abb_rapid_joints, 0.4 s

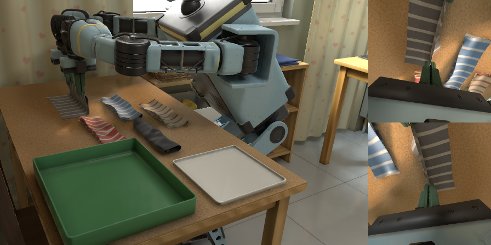R joints 122 38 -81 95 90 -98 -42, 552 -191 77, -2 1 -100, 99 15 -2, 2. L joints 126 0 -86 73 91 -95 -8, 530 -62 78, -3 1 -100, -99 -16 3, 2. Torso joints 280. Base. Camera 679 1203 506, -37 -84 -40, -92 38 5
T_ROB_R: MoveAbsJ [122.0,37.8,-80.7,95.1,89.8,-97.8,-41.5], vmax, fine, tool0;
T_ROB_R: g_MoveTo 2.1;
T_ROB_L: MoveAbsJ [126.0,-0.4,-85.9,72.7,91.2,-95.2,-7.9], vmax, fine, tool0;
T_ROB_L: g_MoveTo 2.5;
Set_torso [279.5];
Set_base [0.0,0.0,0.0];

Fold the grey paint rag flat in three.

T_ROB_R: MoveAbsJ [121.8,33.0,-81.4,85.1,90.7,-100.0,-46.3], vmax, fine, tool0;
T_ROB_R: g_MoveTo 0.0;
T_ROB_L: MoveAbsJ [124.9,-2.7,-85.3,62.9,92.5,-96.3,-15.1], vmax, fine, tool0;
T_ROB_L: g_MoveTo 5.7;
